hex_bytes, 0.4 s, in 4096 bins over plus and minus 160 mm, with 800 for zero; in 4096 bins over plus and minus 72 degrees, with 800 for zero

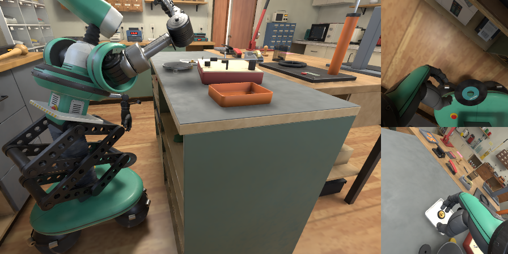R -69 55 1187, -1 100 0, 84 1 55, 35, tips 15 22 124, 24 72 125, 6 72 125, -10 40 66, -21 39 59. L -452 653 1206, -1 55 -83, 0 -83 -55, 35, tips 15 -22 124, 24 -72 125, 6 -72 126, -10 -40 66, -22 -39 59. Base. Camera 1057, 1 47 88, 100 -1 0

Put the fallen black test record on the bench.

800800800800800800A2D800800800800800800800800800800800800800800800849584B8F6C68297E4A18800800800800800800800800800800800800800800800800800800
